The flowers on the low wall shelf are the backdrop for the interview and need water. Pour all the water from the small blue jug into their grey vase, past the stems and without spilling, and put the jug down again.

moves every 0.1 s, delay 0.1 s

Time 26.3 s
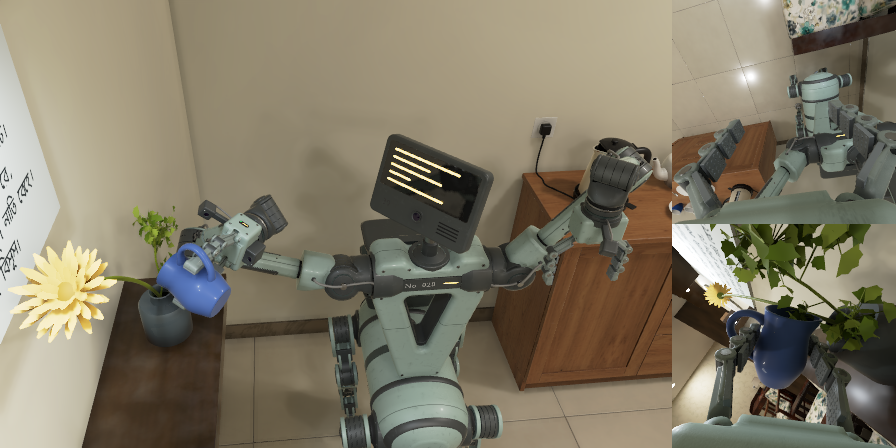C538 R441664426458486410465594502069e418728523 L615700468500600500400500490116e655679532

R500499500498500498500
R500499501499500498500
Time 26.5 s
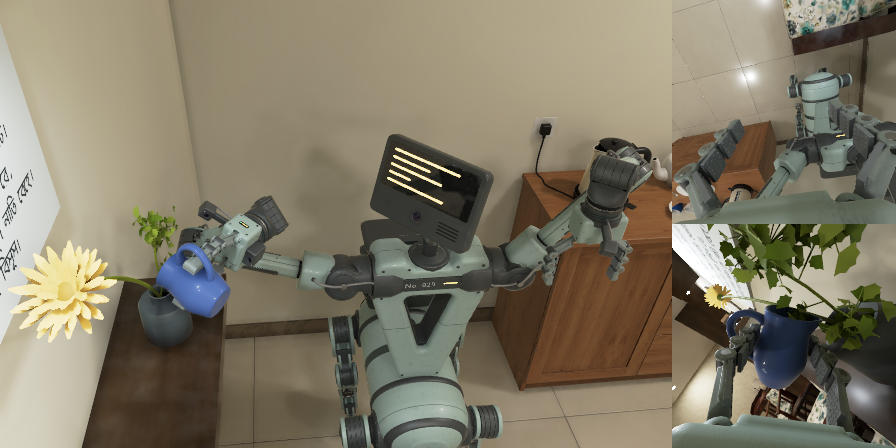C538 R441664426458486410466594501069e418728523 L615700468500600500400500490116e655679532

R500500501
R500499501499500498500
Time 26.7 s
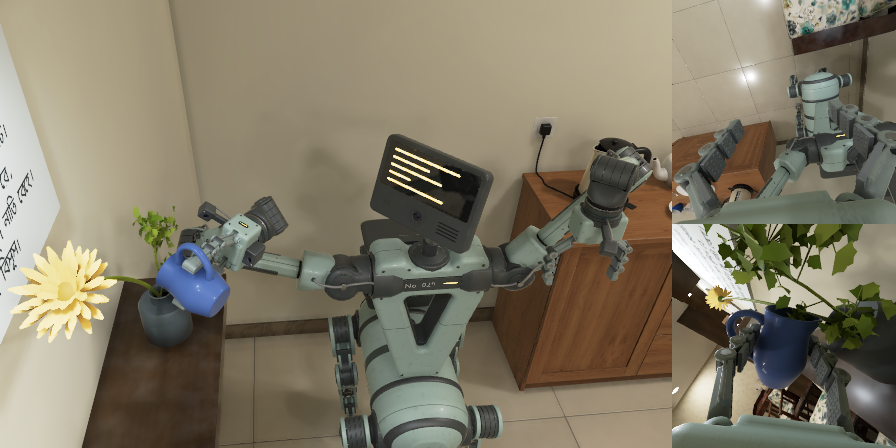C538 R441664426457486411468595500069e418728523 L615700468500600500400500490116e655679532

hold
R500499500499500498500
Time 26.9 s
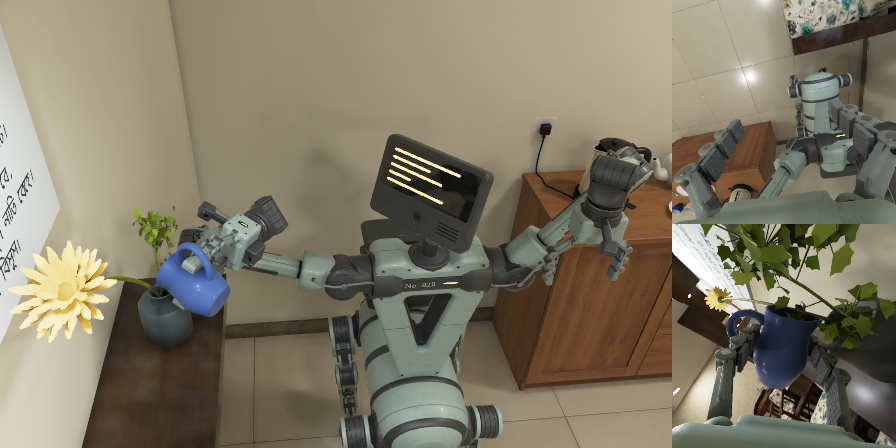C538 R441664426457486411469595500069e418728523 L615700468500600500400500490116e655679532

hold
R499500500499500499500
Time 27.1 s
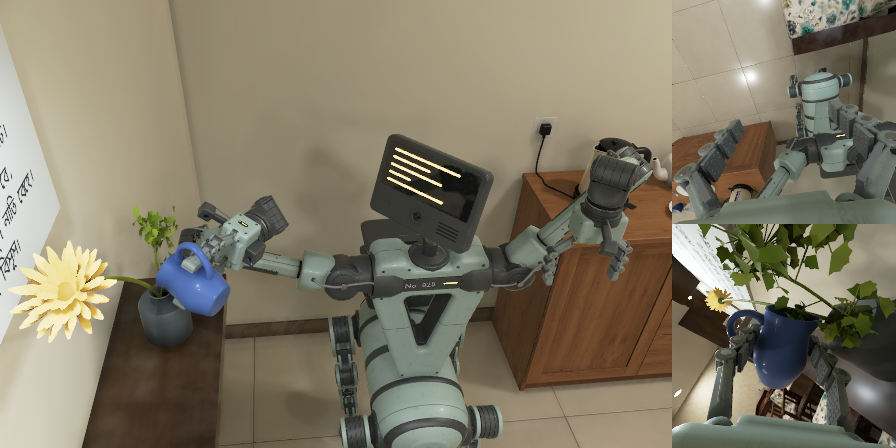C538 R441664426457486411470595499069e418728523 L615700468500600500400500490116e655679532

R499500501499500498500
R500499501499500498500
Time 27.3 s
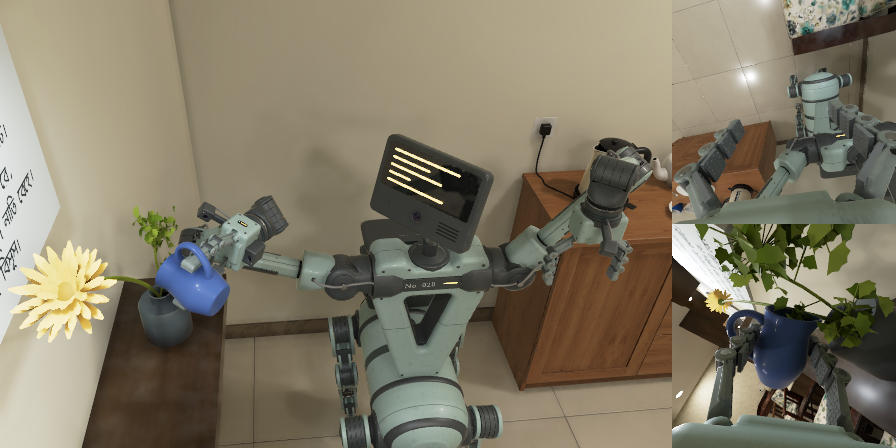C538 R441664426457486411471596499069e418728523 L615700468500600500400500490116e655679532

R500498501499500498500
R500499500
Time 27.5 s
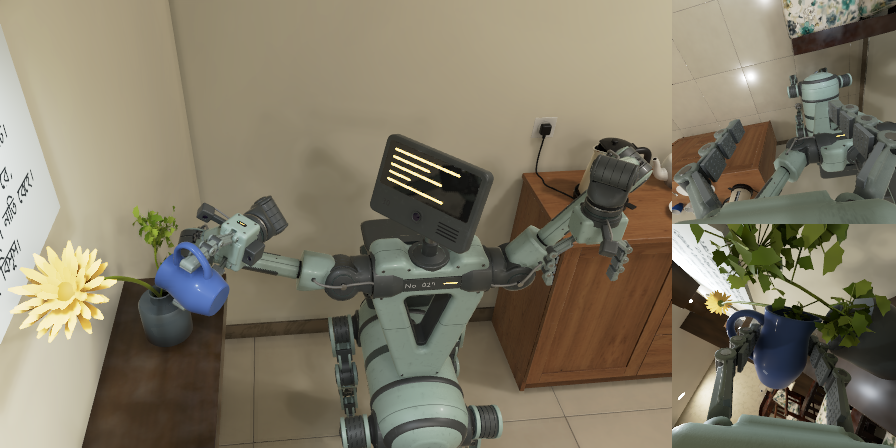C538 R441664426457486411472596498069e418728523 L615700468500600500400500490116e655679532

R500500500499500499500
R500500500498500498500
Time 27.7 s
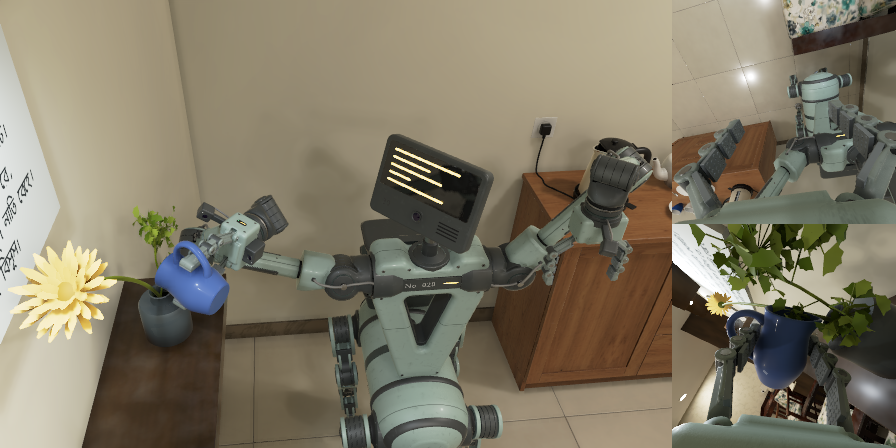C538 R441664426457486411473596498069e418728523 L615700468500600500400500490116e655679532

hold
R500499500499500499500
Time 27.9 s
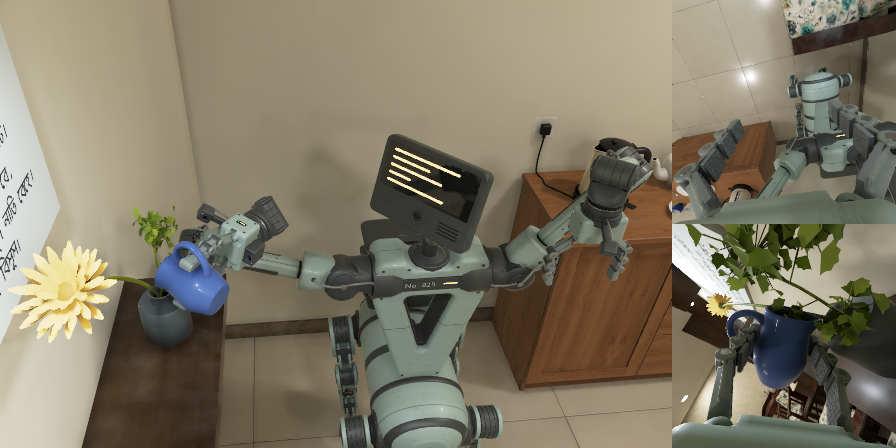C538 R440664426456486411475597497069e418728523 L615700468500600500400500490116e655679532

R500499501499500498500
R500499501499500498500
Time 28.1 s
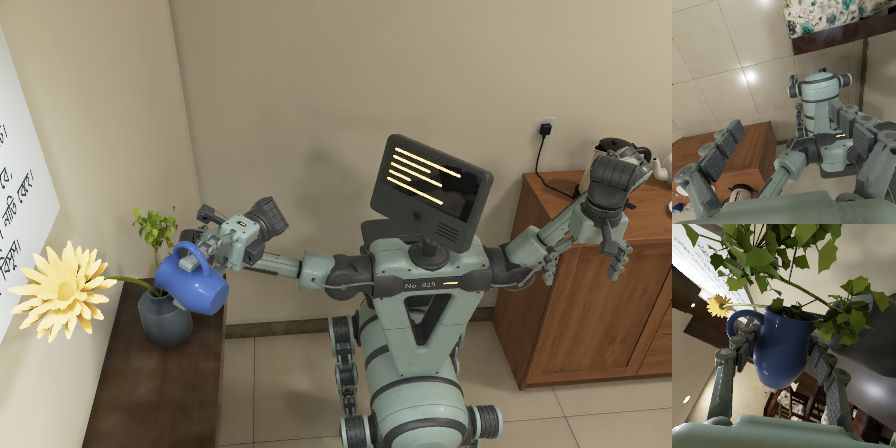C538 R440664426456485411475597496069e418728523 L615700468500600500400500490116e655679532

R500499500499500498500
R500499500
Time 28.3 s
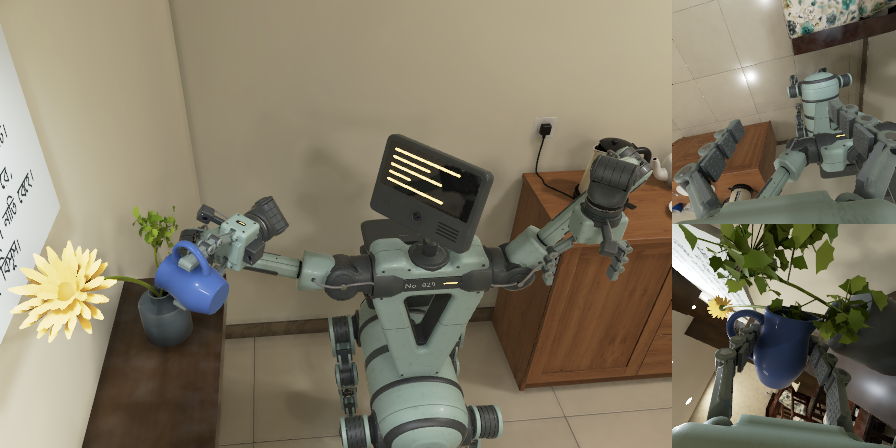C538 R440664427456485411477597495069e418728523 L615700468500600500400500490116e655679532

R500499501499500499500
R500499501499500498500
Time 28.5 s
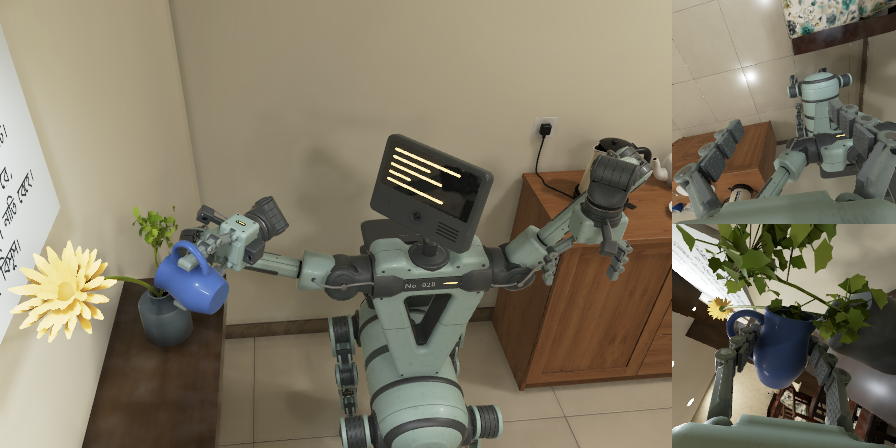C538 R440664426456486411478597495069e418728523 L615700468500600500400500490116e655679532

R499499500499500498500
R500499500499500499500
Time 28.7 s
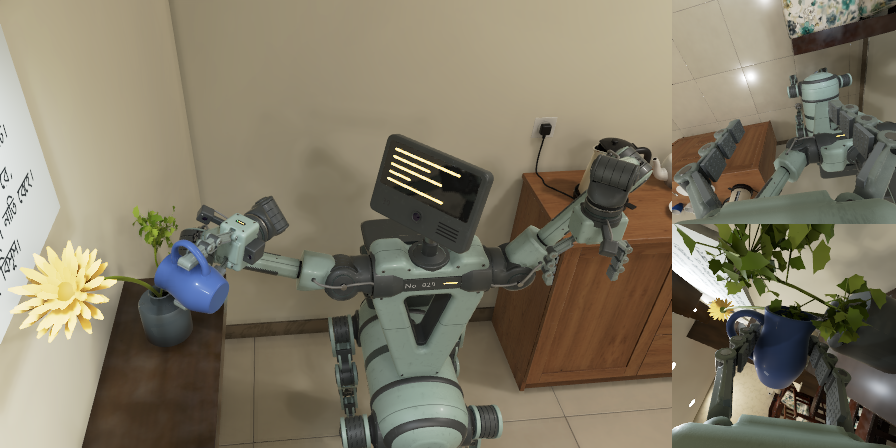C538 R440664427456486412480598494069e418728523 L615700468500600500400500490116e655679532

R500500500499500498500
R500500500499500498500
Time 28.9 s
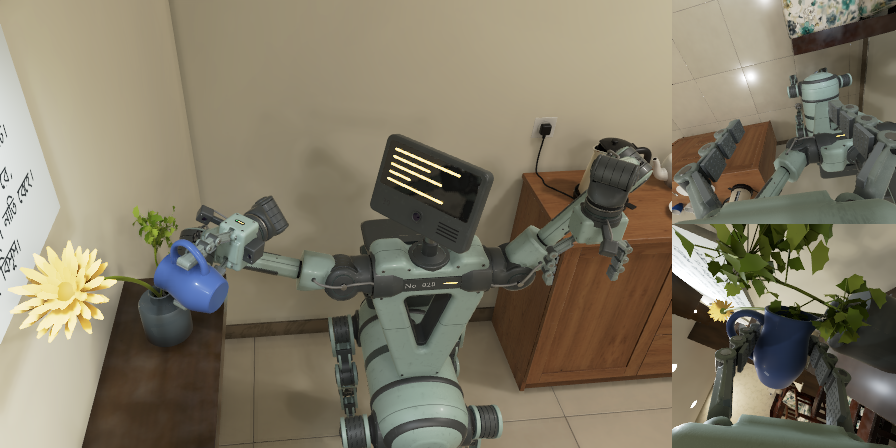C538 R440664427456485412480598494069e418728523 L615700468500600500400500490116e655679532

R500499501499500499500
R500499501499500499500
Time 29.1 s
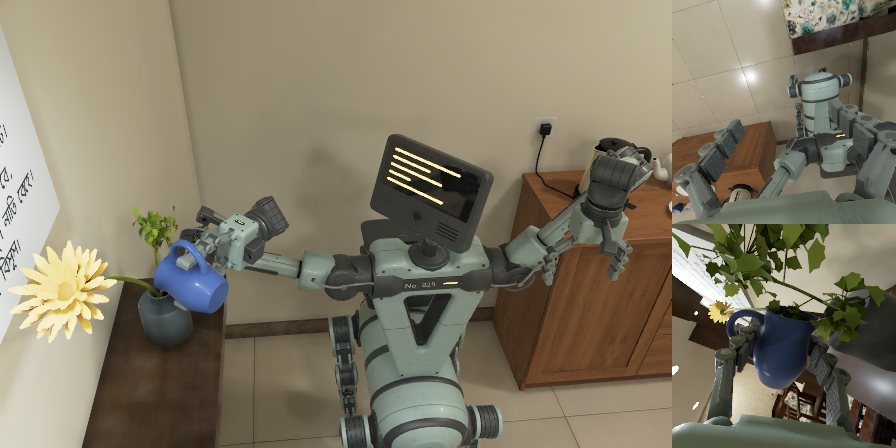C538 R440664426455486412482598493069e418727523 L615700468500600500400500490116e655679532

R499499501499500498500
R499499500499500498500
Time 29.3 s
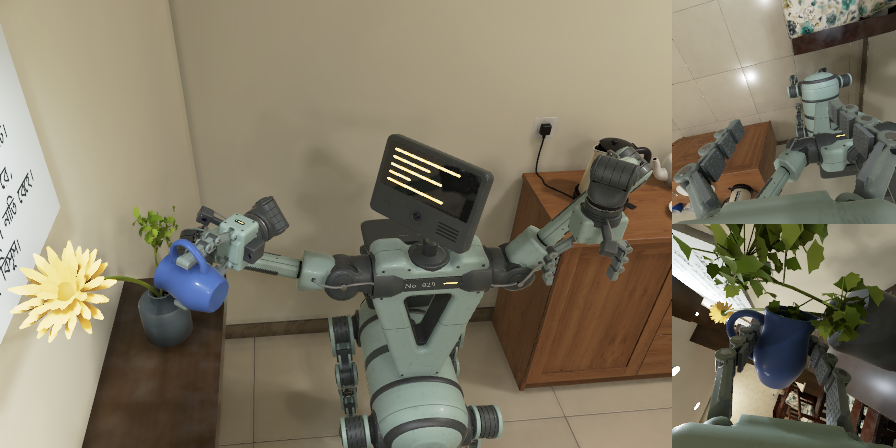C538 R440664427455485412483598492069e418728523 L615700468500600500400500490116e655679532

R500499500499500498500
R500499500499500498500
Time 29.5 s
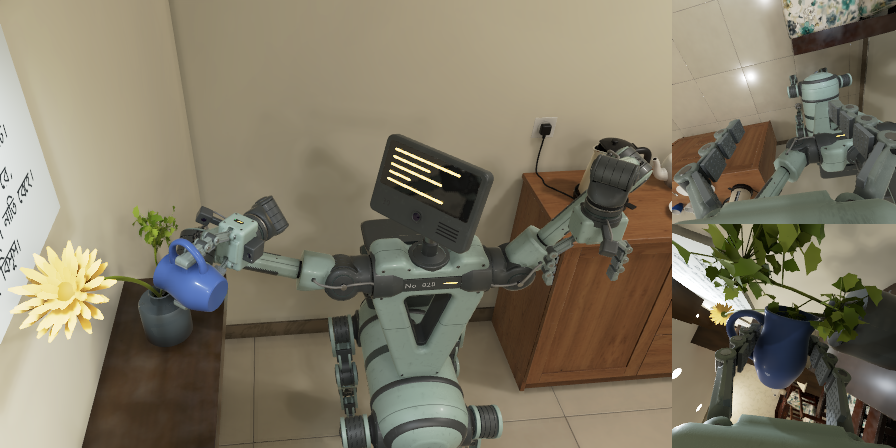C538 R440664427455485412484598492069e418728523 L615700468500600500400500490116e655679532

hold
R500499501499500499500
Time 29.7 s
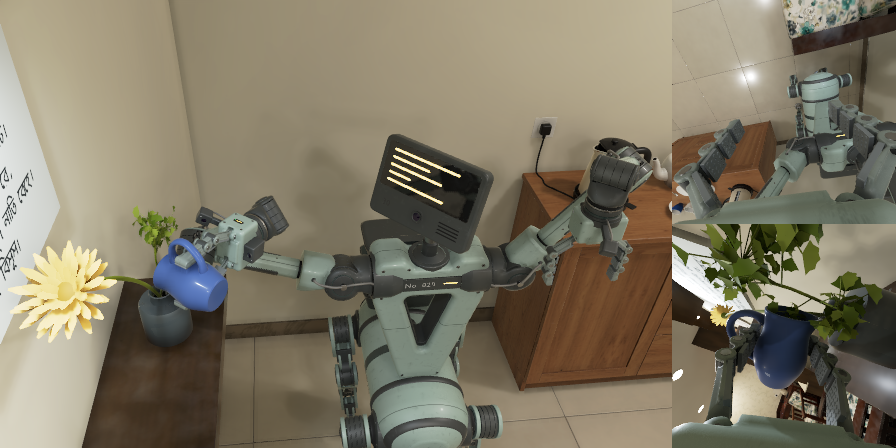C538 R440663427455485412486599491069e418727523 L615700468500600500400500490116e655679532

R500499501499500498500
R500499500499500498500
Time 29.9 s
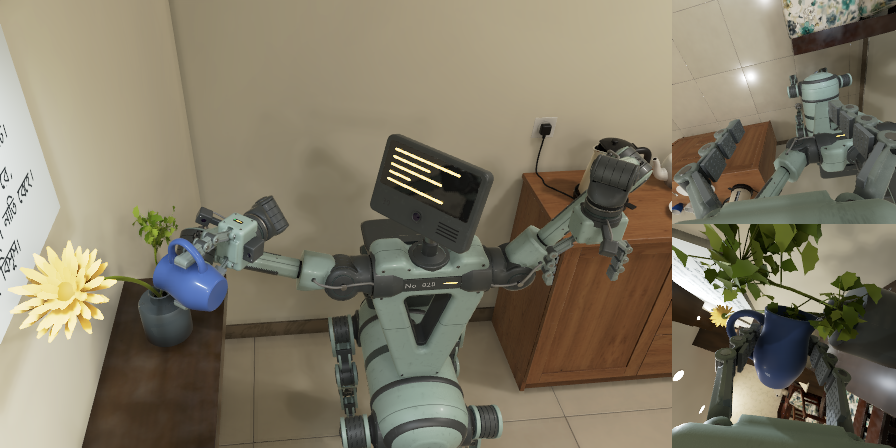C538 R440663427455485412486599491069e418727523 L615700468500600500400500490116e655679532

R499499500499500498500
R499499501498500498500
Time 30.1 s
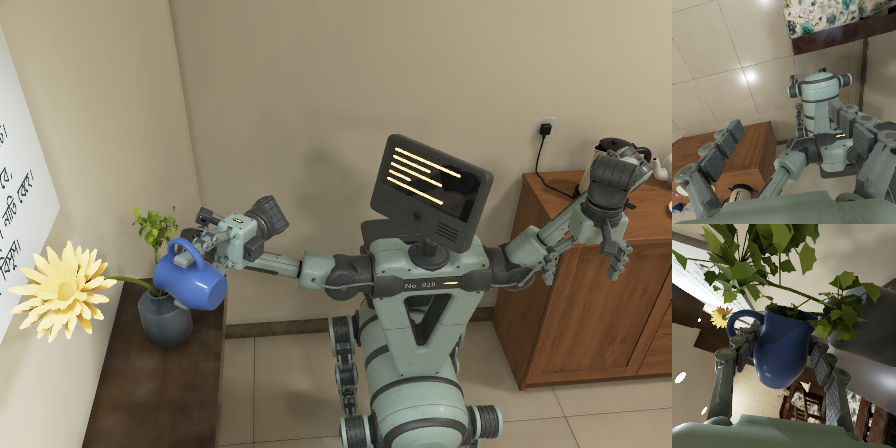C538 R440663427455486412488599490069e418727523 L615700468500600500400500490116e655679532

R499499501498500497500
R500499501498500497500
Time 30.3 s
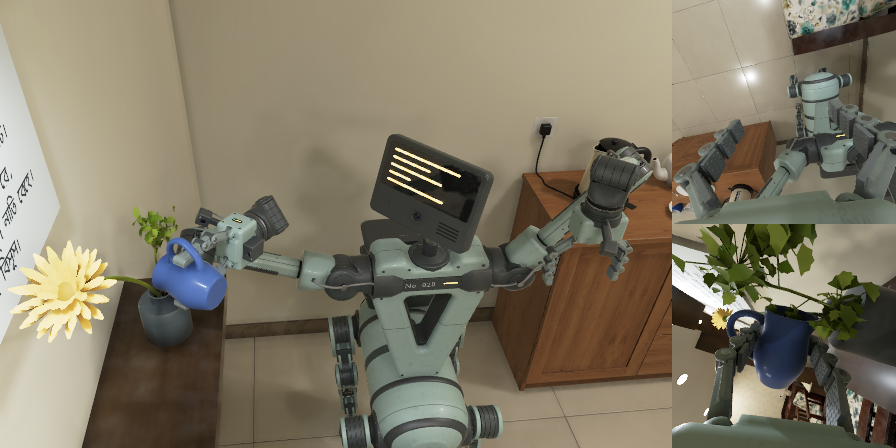C538 R439663427454485412490599489069e418727522 L615700468500600500400500490116e655679532

R500498500498500497500
R499498500497501496500
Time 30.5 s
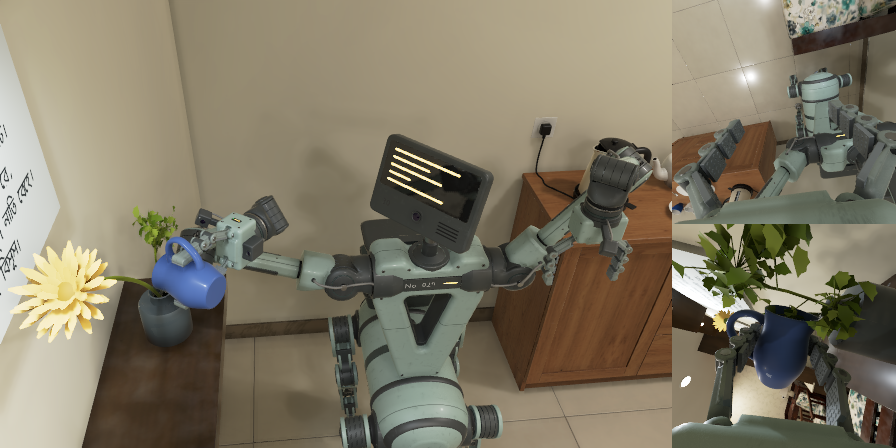C538 R439663427454485412492599487069e418727522 L615700468500600500400500490116e655679532

R499498501497501496500
R499498502496500496500
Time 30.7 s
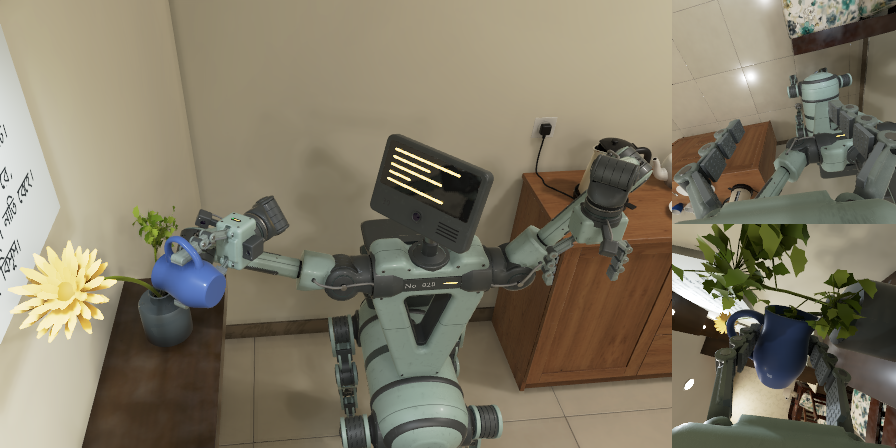C538 R439663427453485413495599485069e418727522 L615700468500600500400500490116e655679532

R499498501496501496500
R498498501495502496500
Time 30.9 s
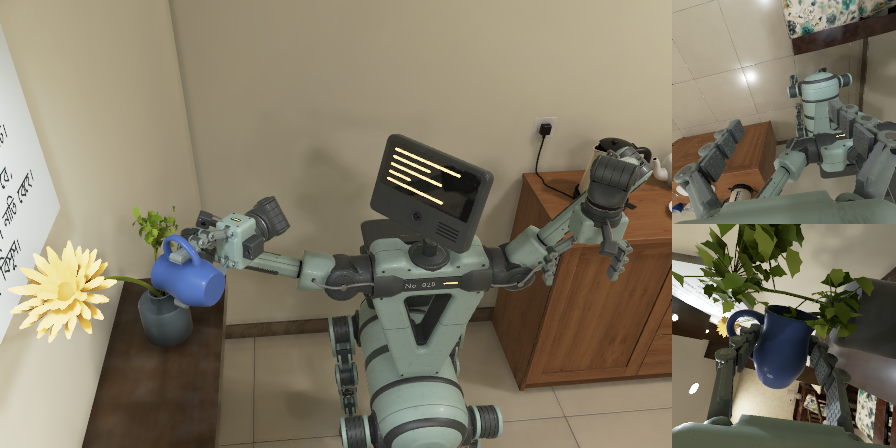C538 R439663427452484414498598483069e418727522 L615700468500600500400500490116e655679532

R499498501495502497500
R498498500495503497500
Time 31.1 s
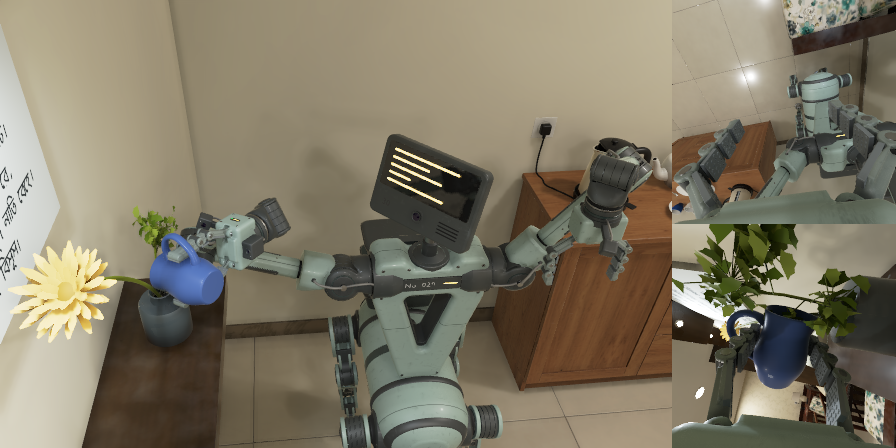C538 R438662427450482415500598479069e418727522 L615700468500600500400500490116e655679532

R498498500495504496500
R498498500495505496500
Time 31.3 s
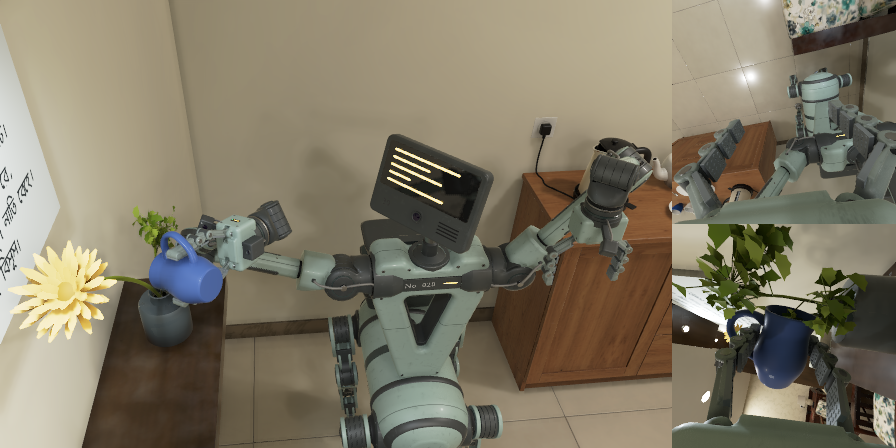C538 R438662428448480417502597475069e418726522 L615700468500600500400500490116e655679532

R498498500494506497500
R498498499495508497500
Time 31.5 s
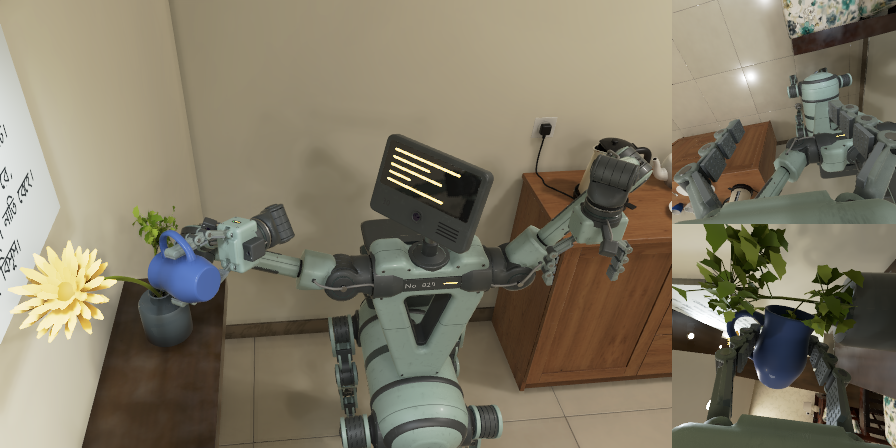C538 R438662427445479420504596472069e419724522 L615700468500600500400500490116e655679532

R498498499495509497500
R498498499495509497500
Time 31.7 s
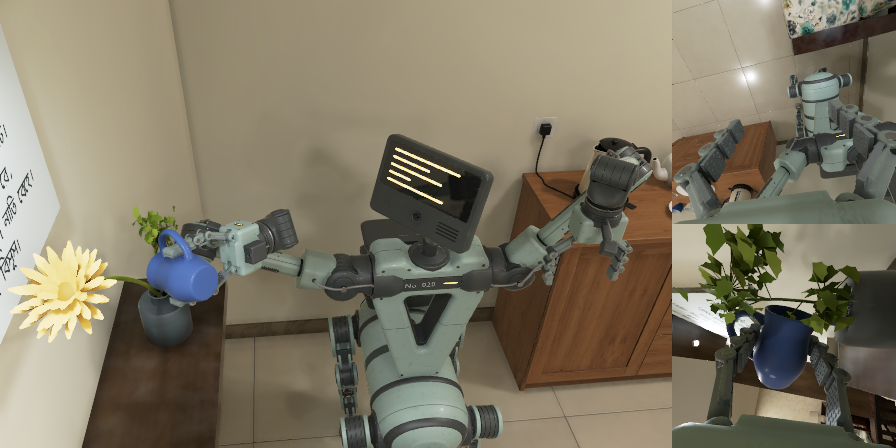C538 R437661427439477424505594467069e420721521 L615700468500600500400500490116e655679532

R499498499496508497500e507486492
R499498499497506498500e504494486
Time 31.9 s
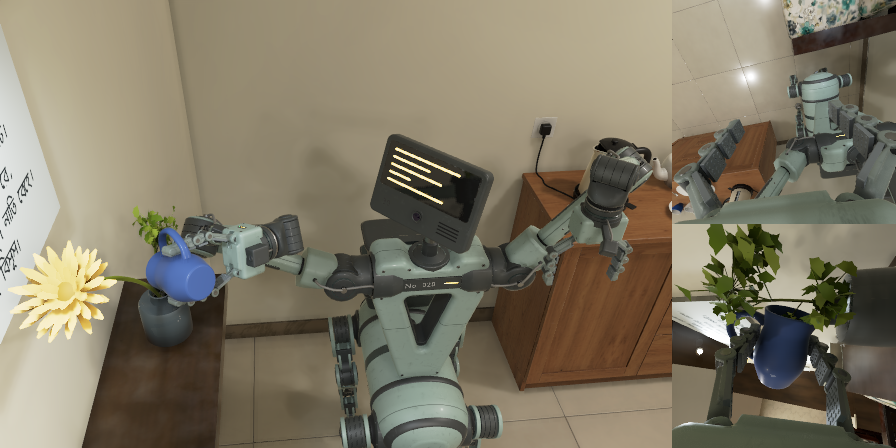C538 R437661427434475429504593463069e422717521 L615700468500600500400500490116e655679532

R499498499497505498500e502500483
R499499500
